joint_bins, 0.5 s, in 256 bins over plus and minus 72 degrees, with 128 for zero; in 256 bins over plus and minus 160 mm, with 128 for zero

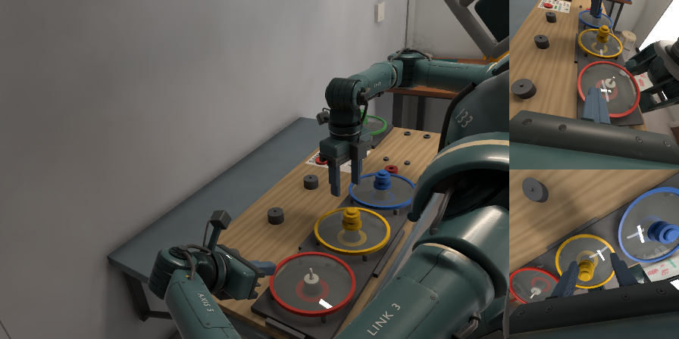R joints 87 25 -82 116 -90 97 -73, 358 -47 989, 0 0 -100, -29 -96 0, 55. L joints 47 71 -56 101 -47 76 -86, 382 232 958, -18 -82 -54, -98 21 0, 0. Torso joints 399. Base. Camera 17 674 1478, 56 -68 -48, -81 -58 -12

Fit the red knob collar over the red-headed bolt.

125 151 129 115 125 126 91 129 128 128 128 128 128 128 128 0 128 128 128 128
